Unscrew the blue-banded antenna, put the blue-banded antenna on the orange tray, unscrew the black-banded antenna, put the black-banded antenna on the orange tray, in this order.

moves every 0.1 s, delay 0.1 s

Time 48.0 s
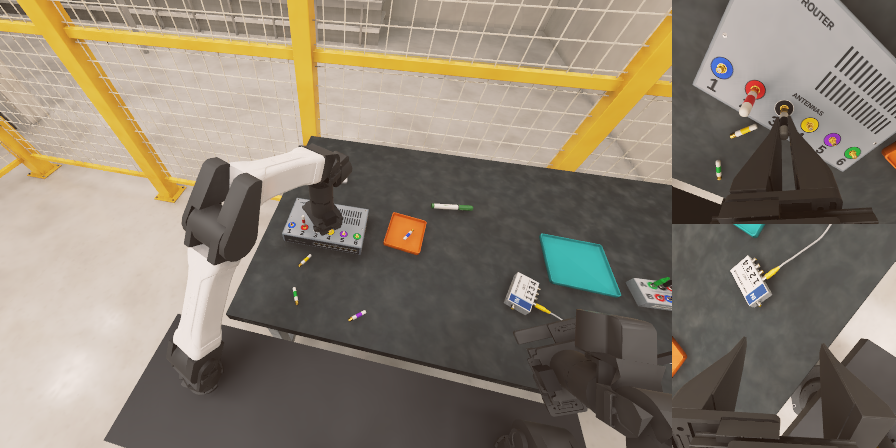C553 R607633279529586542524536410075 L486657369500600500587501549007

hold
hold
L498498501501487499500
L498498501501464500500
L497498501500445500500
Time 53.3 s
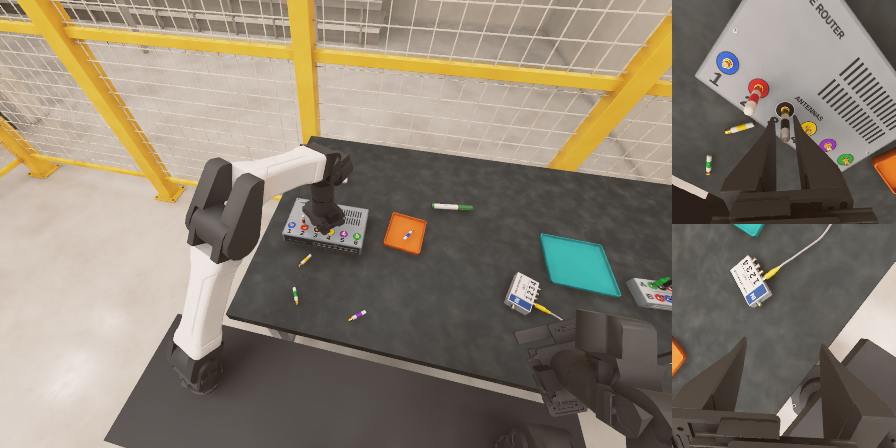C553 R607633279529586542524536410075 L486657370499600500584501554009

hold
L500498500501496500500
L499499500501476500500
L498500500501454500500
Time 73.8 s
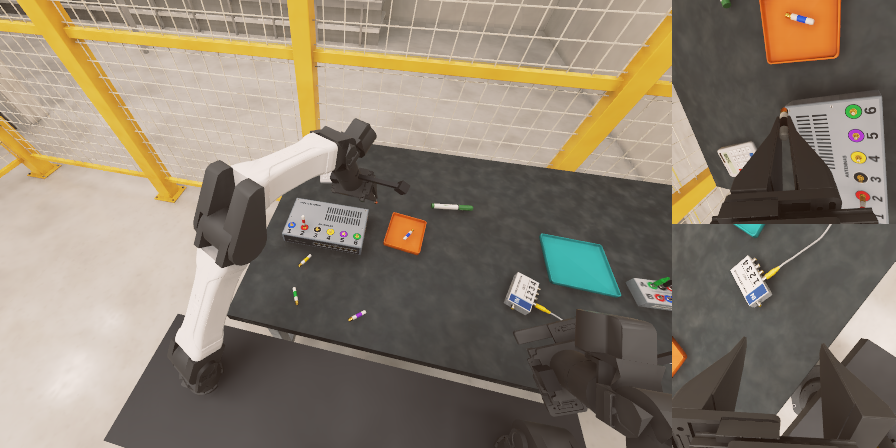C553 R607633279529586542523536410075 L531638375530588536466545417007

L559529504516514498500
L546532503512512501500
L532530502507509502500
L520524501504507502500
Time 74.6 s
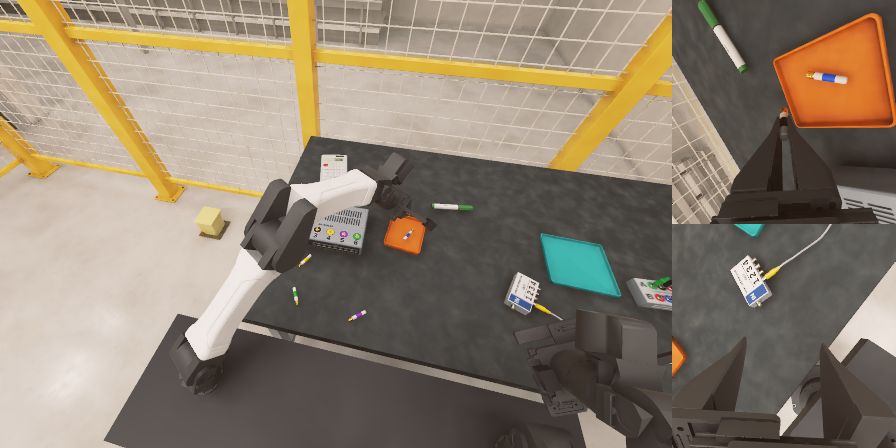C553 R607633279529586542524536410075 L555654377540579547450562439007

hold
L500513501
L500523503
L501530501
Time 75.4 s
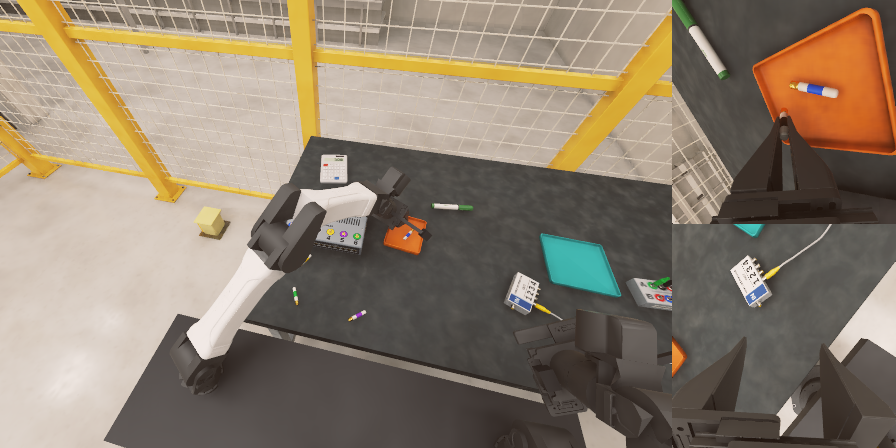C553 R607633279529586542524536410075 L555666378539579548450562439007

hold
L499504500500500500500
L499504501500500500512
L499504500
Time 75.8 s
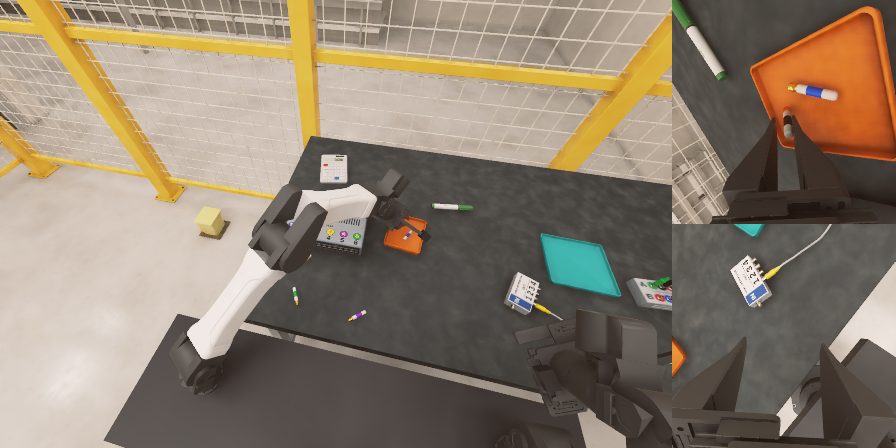C553 R607633279529586542524536410075 L555667379540578548450562440016

L498502499500500500520
L498501499
L497500498
L496496498500500500500
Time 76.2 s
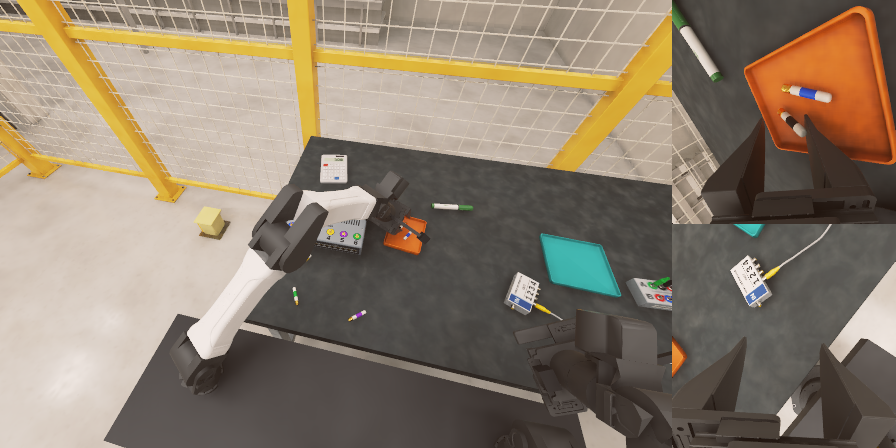C553 R607633279529586542523536410075 L555668378539579548450562440041

L496494497
L497493498
hold
hold
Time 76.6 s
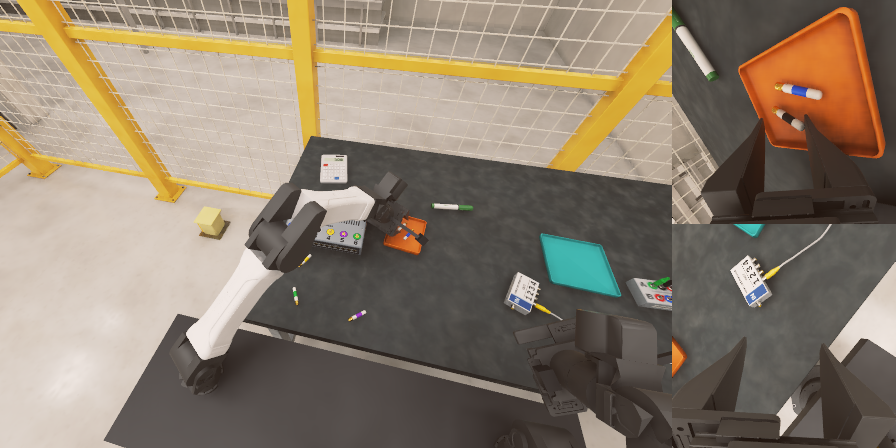C553 R607633279529586542524536410075 L553668377539579547449561439041

L501496501
hold
L499491499
L497485497500500500500
L493475495
L491466493499500501504
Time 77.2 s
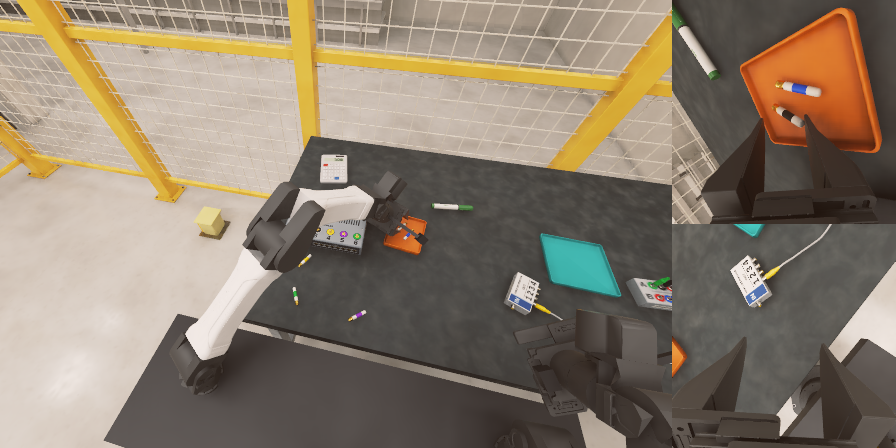C553 R607633279529586542523536410075 L553665375539579547449561439041

L487457490498500501500
L485453486497500502509
L482452484497500502500
L479455483497500502500
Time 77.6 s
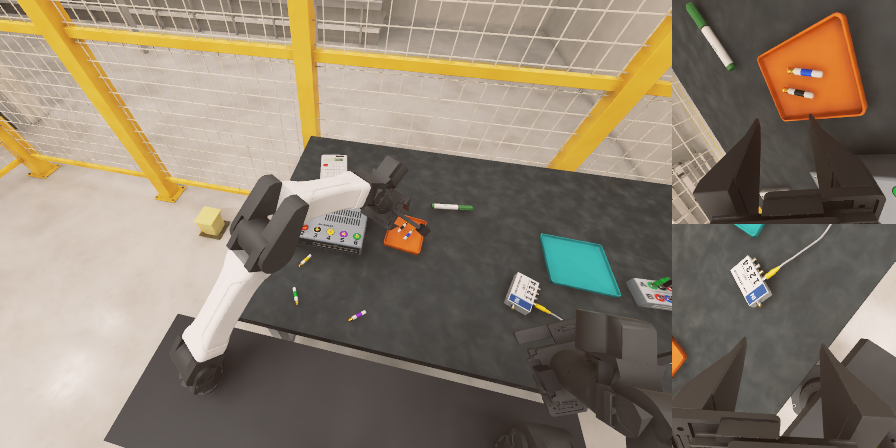C553 R607633279529586542524536410075 L547649371537582545448558437050

L479463483498500502500
L481474485498500502500
L486484489
L490490492
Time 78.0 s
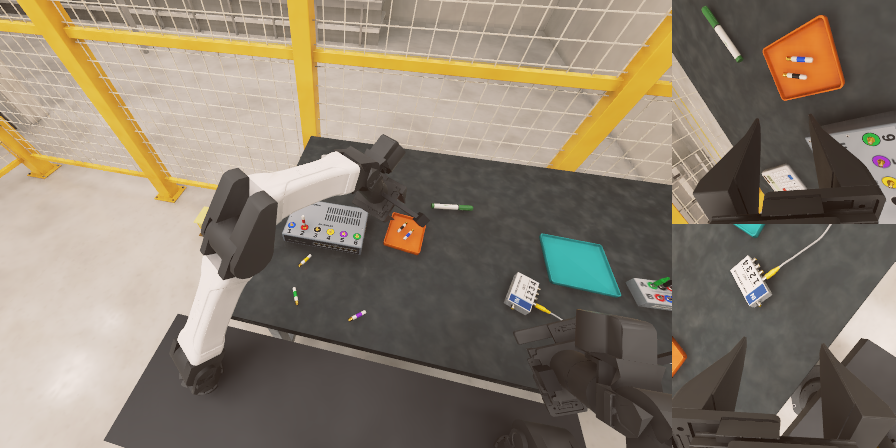C553 R607633279529586542524536410075 L541637366535583542446555436050

hold
hold
hold
hold
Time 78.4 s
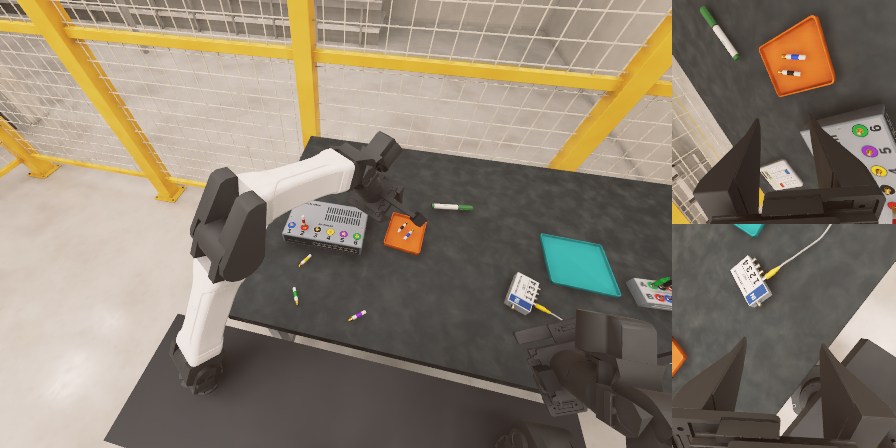C553 R607633279529586542524536410075 L539635364535584542446554436050

hold
hold
hold
hold
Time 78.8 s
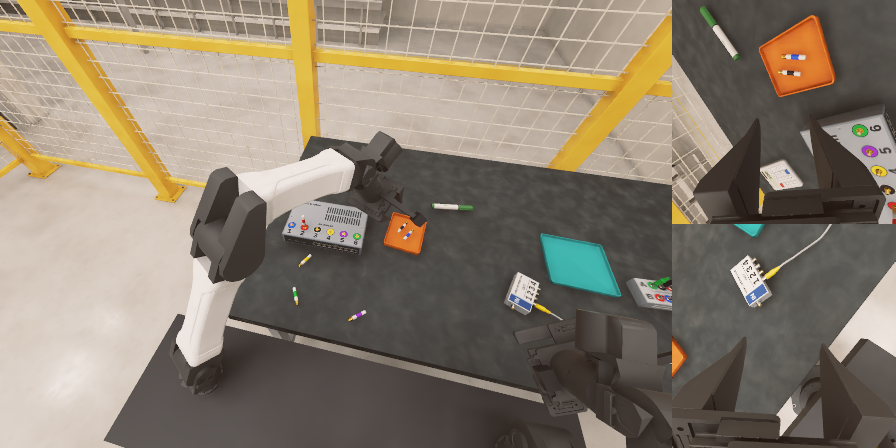C553 R607633279529586542524536410075 L539636364535584542446554436050

hold
hold
hold
hold
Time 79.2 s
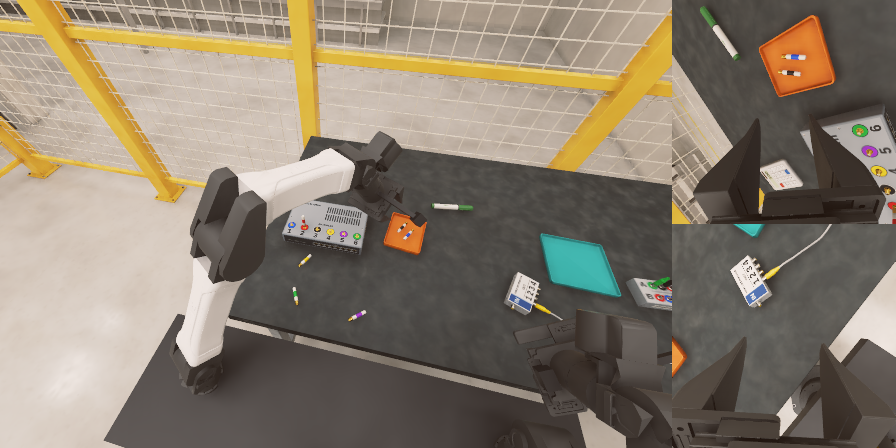C553 R607633279529586542524536410075 L539636364535584542446554436050

done
